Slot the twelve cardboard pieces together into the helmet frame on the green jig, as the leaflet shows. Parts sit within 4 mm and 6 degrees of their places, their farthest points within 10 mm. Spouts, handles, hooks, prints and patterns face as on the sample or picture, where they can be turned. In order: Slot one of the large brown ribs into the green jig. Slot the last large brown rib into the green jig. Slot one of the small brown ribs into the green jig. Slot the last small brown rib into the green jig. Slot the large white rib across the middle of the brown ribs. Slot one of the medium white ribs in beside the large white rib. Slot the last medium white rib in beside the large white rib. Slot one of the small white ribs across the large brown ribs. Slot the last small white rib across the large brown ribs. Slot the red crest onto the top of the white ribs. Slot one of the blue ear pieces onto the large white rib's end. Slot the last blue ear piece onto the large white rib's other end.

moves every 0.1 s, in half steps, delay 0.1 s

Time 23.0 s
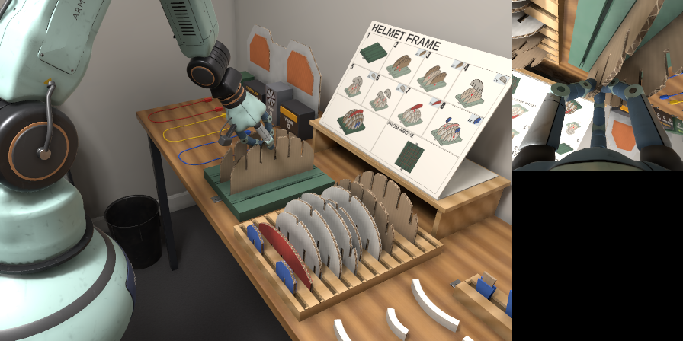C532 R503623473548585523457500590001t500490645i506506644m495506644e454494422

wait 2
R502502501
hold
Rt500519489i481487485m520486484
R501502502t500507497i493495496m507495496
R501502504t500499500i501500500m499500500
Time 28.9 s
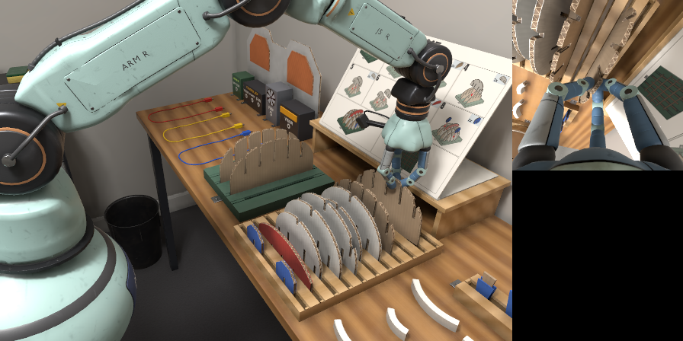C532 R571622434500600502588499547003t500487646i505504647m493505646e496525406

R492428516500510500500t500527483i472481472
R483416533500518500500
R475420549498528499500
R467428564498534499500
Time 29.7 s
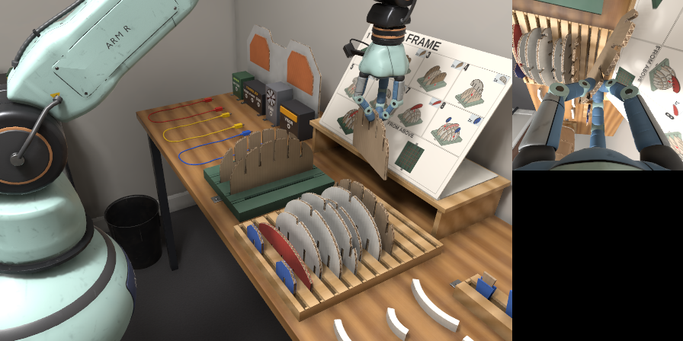C532 R558593454501600501600499509001t500489646i504504646m494504645e485512412

R432462561500544500500t500525483i472482472
R427468557500544500500
R423472556500544500500
R421476556500544500500t500525484
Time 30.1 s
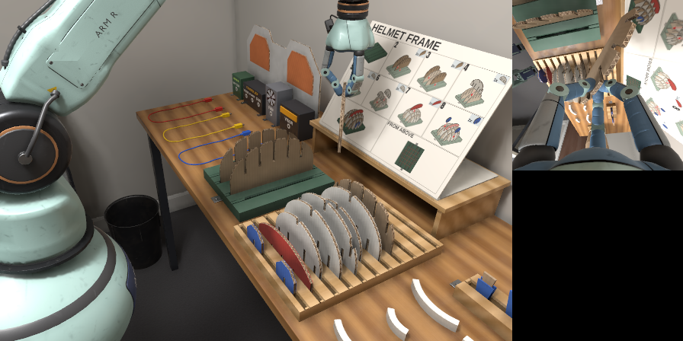C532 R543585467501600500597499476000t500489646i504504646m494504645e475504416

R420480552500542500500
R418484551500542500500
R415490550500544500500
R415494550502542501500
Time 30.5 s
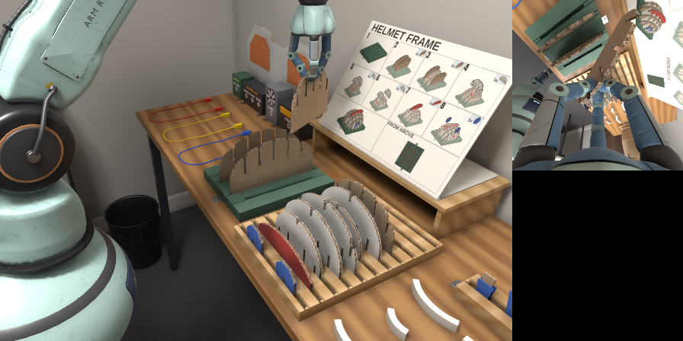C532 R525581478501600499584498446000t500489646i504504646m494504645e466498419

R416502546502542501500
R414510546502542501500
R416524544500540500500
R421540541500536500500
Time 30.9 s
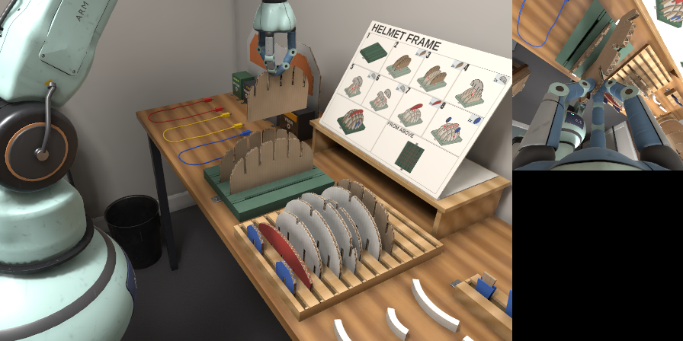C532 R506582488501600499563499422000t500489646i504504646m494504645e457495421

R440562530502526501500
R462580519502518501500
R481592509
R495592503
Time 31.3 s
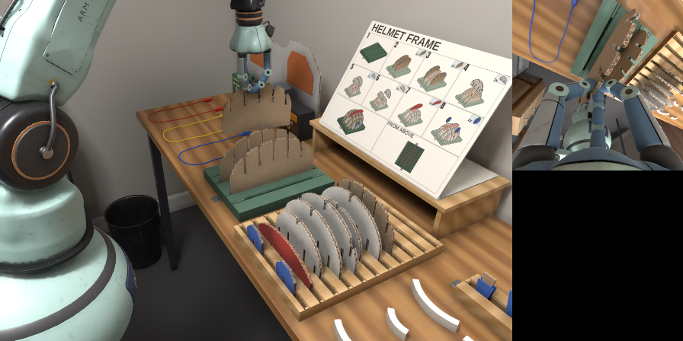C532 R494597494501600499548499412000t500489646i504504646m494504645e454496427

R500578500
R502560499
R502544499502500501500
R500532500
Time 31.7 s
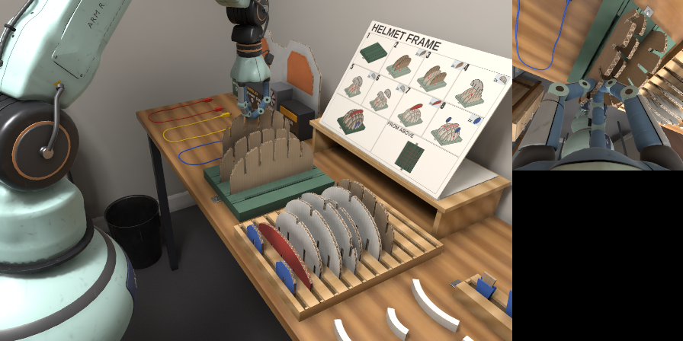C532 R494613494501600499548499412000t500489646i504504646m494504645e457502432

R500518500
hold
hold
hold
R494506498502498501500
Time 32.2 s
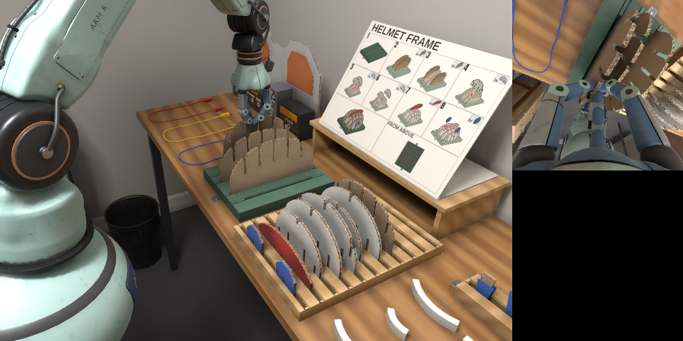C532 R494616494501600500547499412000t500489646i504504646m494504645e458504433

R490514497506496502500
R496516499503498503500
R504516501498500506500
R507522504497500505500
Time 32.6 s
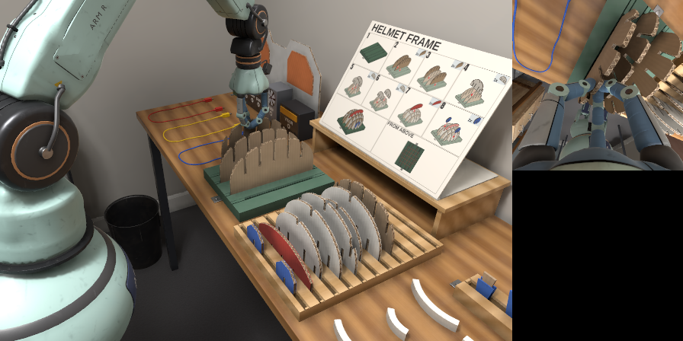C532 R493619494499600502549502413000t500489646i504504646m494504645e459504433

R507524504499500504500
R507518504
R507508504501500498500
R498510499504500491500
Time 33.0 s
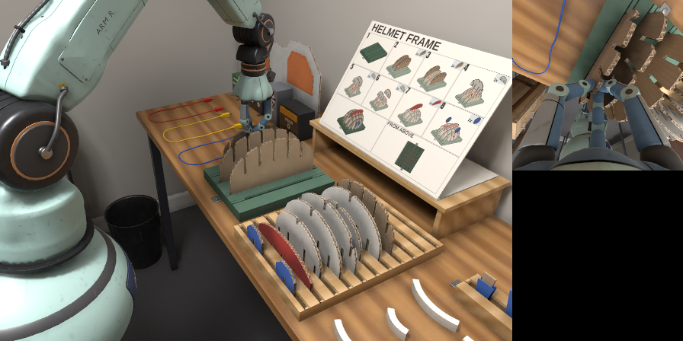C532 R494623495496600501549502413000t500489646i504504646m494504645e461508435

R489518495507500487500
R486520492508500486500
R485518494507500487500
R491512496
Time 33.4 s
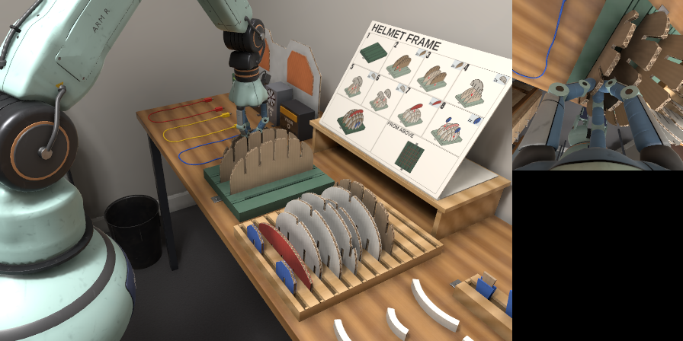C532 R493626494504600505549502413000t500489646i504505645m494504645e459505435

R498504499501500498500
hold
hold
R502500499t500519489i478485481m522486482
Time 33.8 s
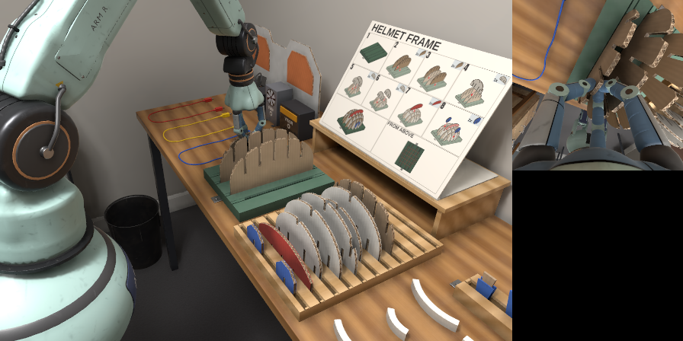C532 R492627493507600506549502413000t500489646i504505645m494504645e458505434

Rt500507497i492495495m508495495
Rt500499500i501500500m499500500
Rt500497500i502501500m497501500
Rt500495500i504502500m496502500
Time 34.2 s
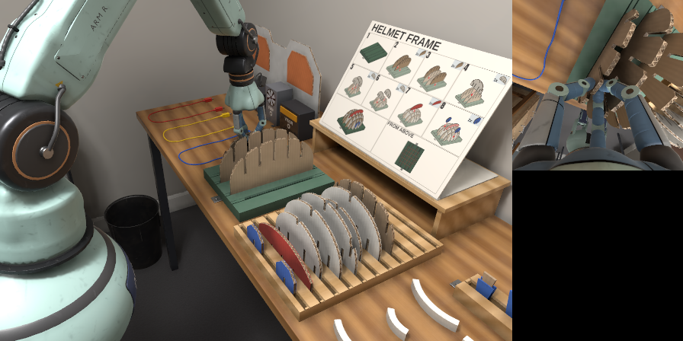C532 R492627493507600506549502413004t500487646i505506646m493505645e458505434

Rt500484500i516508500m486507501
Rt500483499i516507500m486507501
Rt500491500m488506501
R501494498
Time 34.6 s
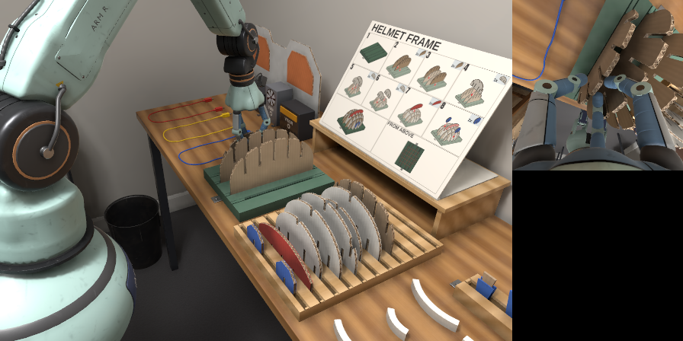C532 R492627493507600506549502413032t500472646i518512646m481511646e458505434

R501488498i503501501
R500478500
R500470500
R503456497500498500500
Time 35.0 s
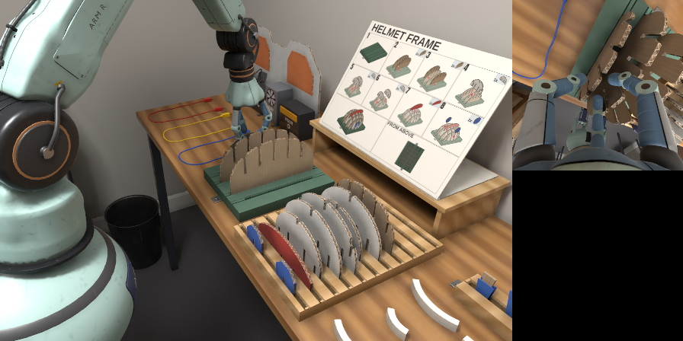C532 R492623493507600506549502413037t500472646i523513647m477513646e457502432

R509448490499492502500
R526444474494480507500
R544446458491468512500
R555458448488460513500
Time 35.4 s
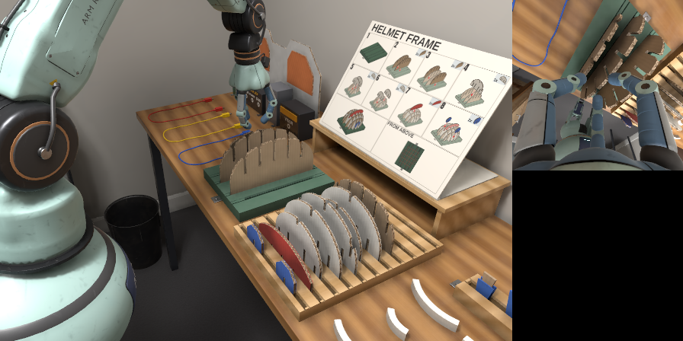C532 R496612489504600504558502419038t500472646i523513647m477513646e456498428

R561474441486454513500
R563486440484452512500
R565492442484452512500
R565498441483452510500
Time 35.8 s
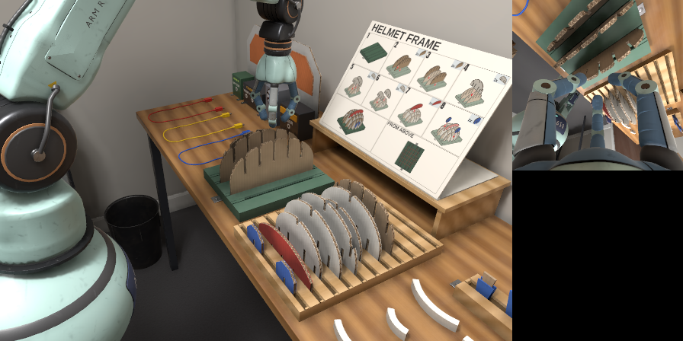C532 R509607476494600494582502443038t500472646i523513647m477513646e463499423

R566504439481452508500
R565508442480452505500
R563510442481452503500
R561512441481452501500
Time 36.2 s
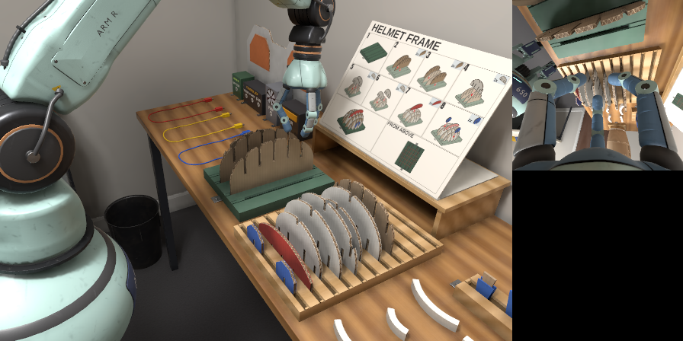C532 R523608462493597479597502477037t500472646i523513647m477513646e471505423

R561516441479452501500
R560520443480452499500
R560522443480452497500
R558524445483454495500
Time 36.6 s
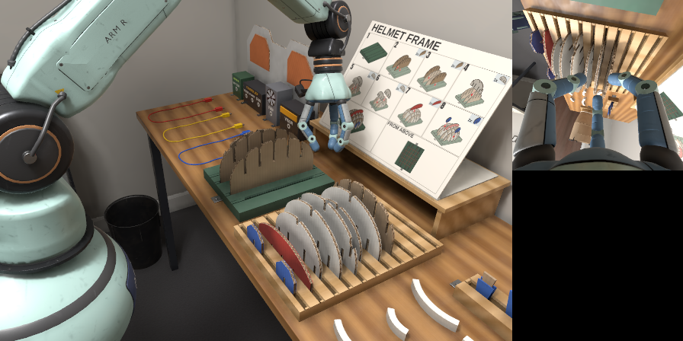C532 R537612449504593464599501513037t500472646i523513647m477513646e476510423

R553528446483456494500
R540526457487466493500
R528524470491476494500
R520522480495482497500
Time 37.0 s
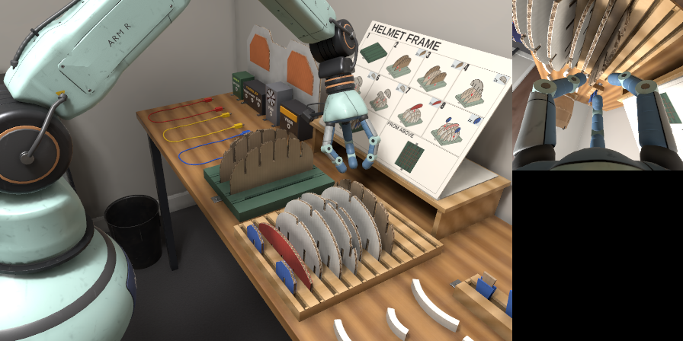C532 R549618437520588457590500543037t500472646i523513647m477513646e480513421

R514522487497488497500
hold
hold
hold
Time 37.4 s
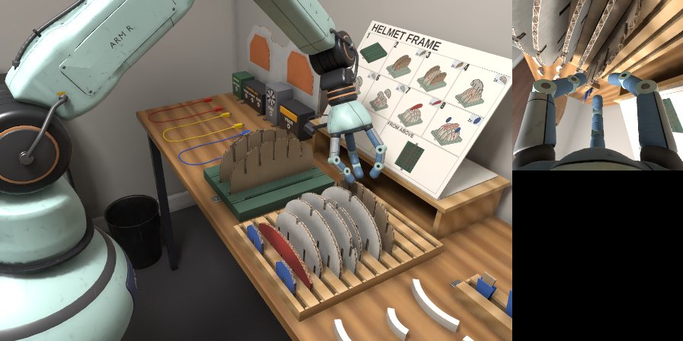C532 R551620436523587457588500548037t500472646i523513647m477513646e481513421

hold
R498514499t500504500i495497499m504498500
R498526499
R500528500t500504500i495497500m504498500
R500524500t500504500i496498500m504498500
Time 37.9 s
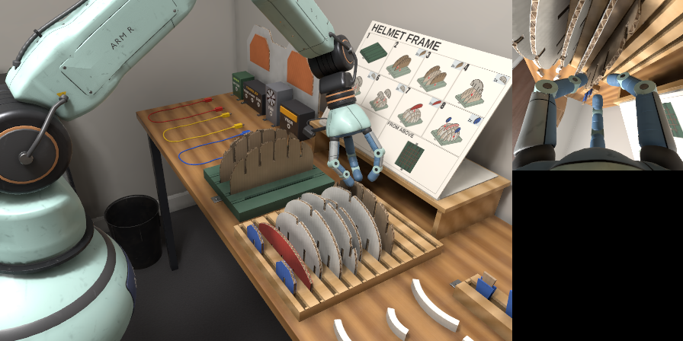C532 R550623436523587457588500548032t500475646i520512646m479512646e481515422

R501518498t500504500i496498500m504498500
R500512500t500504500i496497500m504498500
Rt500504500i496497500m504497500
Rt500504500i496498500m504497500
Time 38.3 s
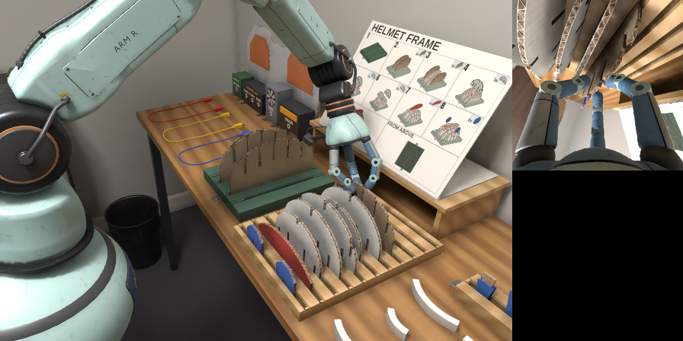C532 R551627436523587457588500547022t500480646i516509647m483510647e483517423

Rt500504500i495498500m504497500
Rt500504500i495498500m504498500
Rt500504500i496497500m504498500
Rt500504500i496497500m505498500
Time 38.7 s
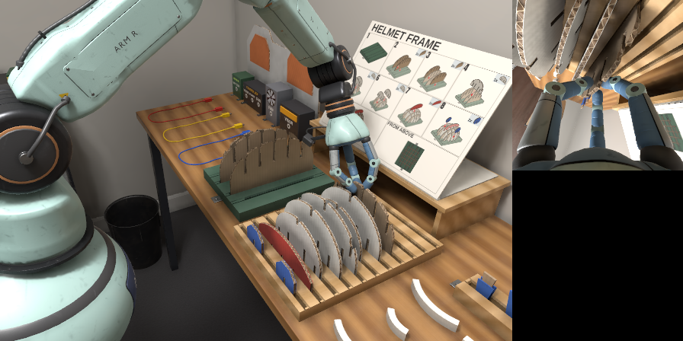C532 R551627436523587457588500547012t500485646i511507647m488507647e483517423

Rt500501500i495497500m505497500
R500498500t500499500i495496500m505497500
R501484498t500506498i493495496m506496497
R500468500t500517491i482489486m517490487
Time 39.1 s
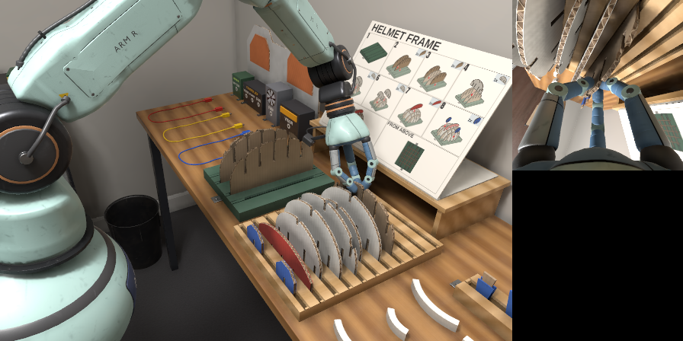C532 R551627436523587457588500547006t500485647i507505648m492505647e483517423

R498450499t500526484i472484474m527484475
R497438503498498499500t500527482i470482471m529483472
R489430518498482499500m529483473
R481430534500464500500
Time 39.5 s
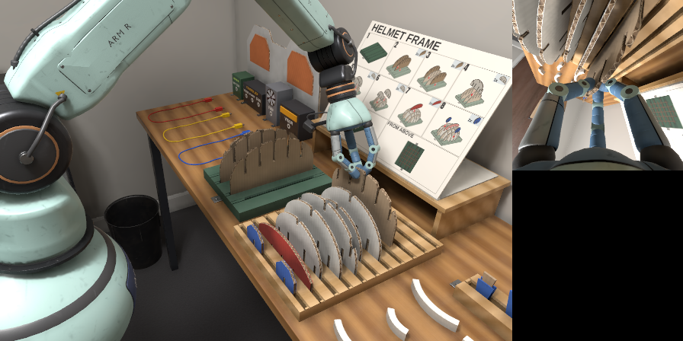C532 R550617436524587457588500548001t500488646i505504646m495504645e479511421

R469448546500448500500
R460474550499440502500
R452494548499436502500
R445504545500434500500
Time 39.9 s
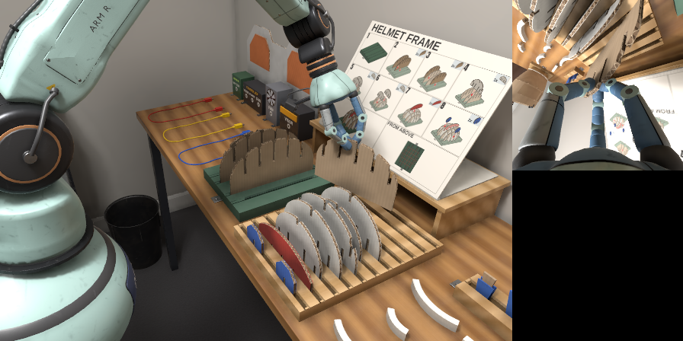C532 R544606445538587468565500576000t500488646i505504646m495504645e469500418

R437512542500436500500
R432516538499436502500
R431520536499436504500
R432522532501438502500
